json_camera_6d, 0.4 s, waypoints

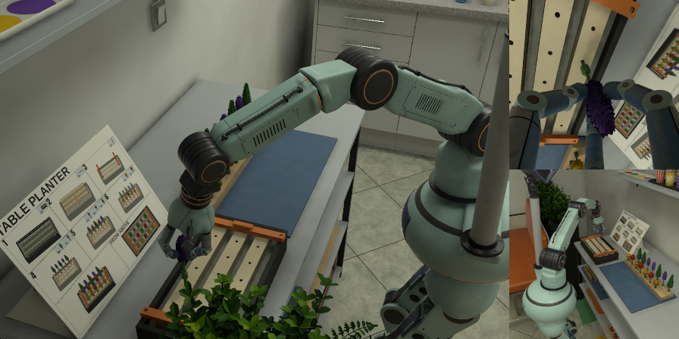R -146 167 1149, -22 74 63, -84 -47 26, 19, tips 0 -16 146, 17 10 146, -15 9 146. Base. Camera 981, 0 -81 -59
{"arm": {"position": [-0.146, 0.167, 1.149], "rotation": [-0.490, 0.473, -0.732, -0.842, -0.473, 0.259], "gripper": 0.019, "thumb": [0.000, -0.016, 0.146], "index": [0.017, 0.010, 0.146], "middle": [-0.015, 0.009, 0.146]}, "base": [0.000, 0.000, 0.000]}

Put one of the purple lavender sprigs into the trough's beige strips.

{"arm": {"position": [-0.147, 0.172, 1.156], "rotation": [-0.490, 0.472, -0.733, -0.842, -0.473, 0.258], "gripper": 0.004, "thumb": [0.000, -0.009, 0.143], "index": [0.007, 0.004, 0.141], "middle": [-0.005, 0.003, 0.141]}, "base": [0.000, 0.000, 0.000]}
